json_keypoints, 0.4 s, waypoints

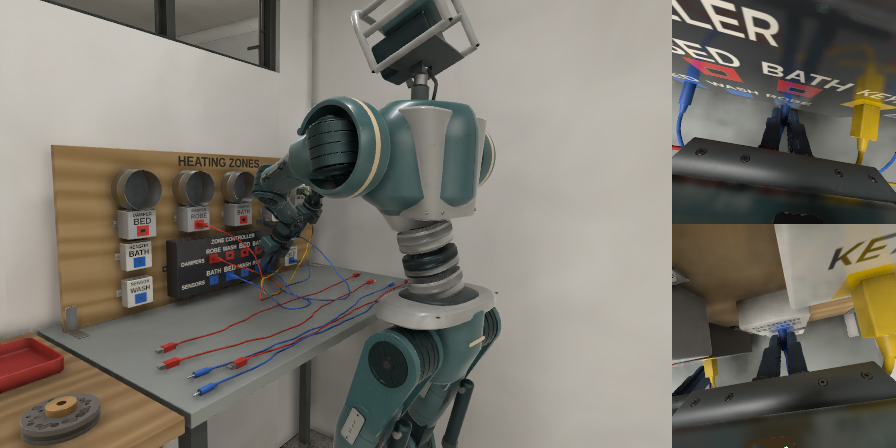R 692 -222 953, 53 10 -84, 19 -98 0, 11. L 633 -36 865, 54 11 -84, 19 -98 0, 11. Base. Camera -494 762 1188, 70 -70 -13, -71 -71 2
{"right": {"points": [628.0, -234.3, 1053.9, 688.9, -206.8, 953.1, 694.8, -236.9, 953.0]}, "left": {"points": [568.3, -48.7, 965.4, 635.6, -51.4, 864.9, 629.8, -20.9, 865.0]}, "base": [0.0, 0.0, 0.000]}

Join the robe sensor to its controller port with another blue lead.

{"right": {"points": [636.8, -234.2, 1050.6, 700.4, -210.6, 951.1, 704.2, -230.2, 950.9]}, "left": {"points": [578.8, -45.5, 962.0, 646.9, -43.6, 862.7, 643.3, -24.0, 862.6]}, "base": [0.3, 0.0, 0.000]}
